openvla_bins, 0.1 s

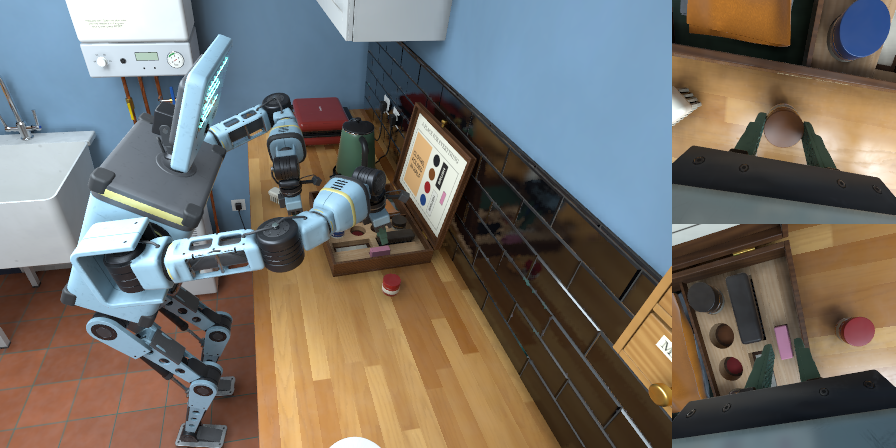R 136 36 1231, 24 71 66, 24 61 -75, 29. L -123 -6 1364, 11 77 63, 16 61 -78, 49. Base. Camera 885, 3 -79 -62

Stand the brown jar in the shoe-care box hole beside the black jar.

131 139 118 128 134 126 115 130 116 119 128 128 128 90 128 128 128
